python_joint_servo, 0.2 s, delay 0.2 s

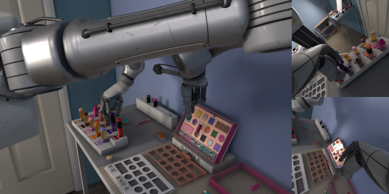R joints 86 86 -94 122 -110 40 -137, 524 -260 250, -1 0 -100, 92 39 -1, 14, tips 15 30 134, 16 72 136, 7 47 80, -11 43 71. L joints 76 36 -92 77 -70 96 37, 504 118 119, 0 1 -100, 96 -28 0, 26, tips 15 -30 134, 25 -71 135, 6 -71 136, -11 -43 71. Torso joints 792. Camera -79 -683 614, 64 66 -39, 71 -71 -3
right.servo_j([1.499, 1.508, -1.633, 2.132, -1.923, 0.704, -2.391])
right.gripper.move(0.014)
right.move_thumb(0.015, 0.030, 0.134)
right.move_index(0.016, 0.072, 0.136)
right.move_middle(0.007, 0.047, 0.080)
right.move_ring(-0.011, 0.043, 0.071)
left.servo_j([1.323, 0.625, -1.599, 1.349, -1.216, 1.668, 0.652])
left.gripper.move(0.026)
left.move_thumb(0.015, -0.030, 0.134)
left.move_index(0.025, -0.071, 0.135)
left.move_middle(0.006, -0.071, 0.136)
left.move_ring(-0.011, -0.043, 0.071)
torso.move(0.792)

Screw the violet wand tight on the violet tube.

right.gripper.move(0.013)
right.move_thumb(0.015, 0.029, 0.134)
right.move_index(0.016, 0.071, 0.136)
left.servo_j([1.321, 0.629, -1.599, 1.335, -1.215, 1.671, 0.642])
left.gripper.move(0.018)
left.move_thumb(0.016, -0.034, 0.134)
left.move_index(0.025, -0.066, 0.135)
left.move_middle(0.006, -0.065, 0.136)
left.move_ring(-0.011, -0.044, 0.070)
